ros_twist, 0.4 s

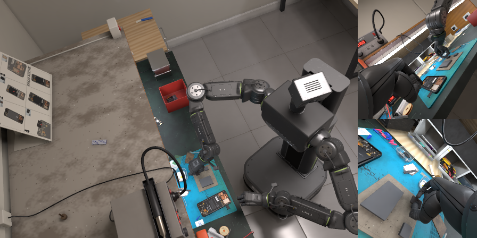R 531 -176 21, 0 0 -100, 95 -32 0, 7, tips 15 24 91, 15 51 92, 6 37 55, -8 34 49, -18 33 45. L 467 80 82, 42 -45 -79, -54 57 -62, 0, tips 18 -37 68, 15 -38 104, 5 -37 63, -8 -34 56, -19 -32 50. Base. Camera 790 431 1657, -20 -48 -85, -78 61 -16

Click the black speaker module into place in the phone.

right_twist: {linear: {x: 0.098, y: 0.147, z: 0.011}, angular: {x: 0.00, y: 0.01, z: 0.11}}
right_gripper: {position: 0.000}
right_thumb: {thumb_x: 0.000, thumb_y: 0.000, thumb_z: 0.000}
right_index: {index_x: 0.000, index_y: 0.000, index_z: 0.000}
right_middle: {middle_x: 0.000, middle_y: 0.002, middle_z: -0.003}
right_ring: {ring_x: -0.002, ring_y: 0.002, ring_z: -0.002}
right_little: {little_x: -0.001, little_y: 0.002, little_z: 0.001}
left_twist: {linear: {x: 0.000, y: 0.000, z: 0.000}, angular: {x: 0.00, y: 0.00, z: 0.00}}
left_gripper: {position: 0.000}
left_thumb: {thumb_x: 0.000, thumb_y: 0.000, thumb_z: 0.000}
left_index: {index_x: 0.000, index_y: 0.000, index_z: 0.000}
left_middle: {middle_x: 0.000, middle_y: 0.000, middle_z: 0.000}
left_ring: {ring_x: 0.000, ring_y: 0.000, ring_z: 0.000}
left_little: {little_x: 0.000, little_y: 0.000, little_z: 0.000}
cmd_vel: {linear: {x: 0.000, y: 0.000}, angular: {z: 0.000}}
